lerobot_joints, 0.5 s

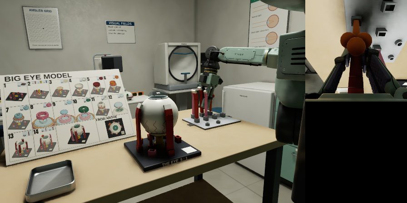R joints 55 108 -86 81 -58 91 108, 771 -64 75, -4 26 -96, -98 -17 0, 21. Torso joints 580. Base. Camera -59 412 282, 95 -25 -20, -26 -96 -4
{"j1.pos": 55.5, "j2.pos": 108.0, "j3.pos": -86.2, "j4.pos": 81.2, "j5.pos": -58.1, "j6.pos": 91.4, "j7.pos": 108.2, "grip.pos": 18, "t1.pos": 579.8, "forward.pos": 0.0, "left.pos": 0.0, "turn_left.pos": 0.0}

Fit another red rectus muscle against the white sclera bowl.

{"j1.pos": 54.7, "j2.pos": 110.9, "j3.pos": -84.1, "j4.pos": 78.2, "j5.pos": -55.8, "j6.pos": 94.8, "j7.pos": 108.1, "grip.pos": 11, "t1.pos": 579.8, "forward.pos": 0.0, "left.pos": 0.1, "turn_left.pos": 0.0}
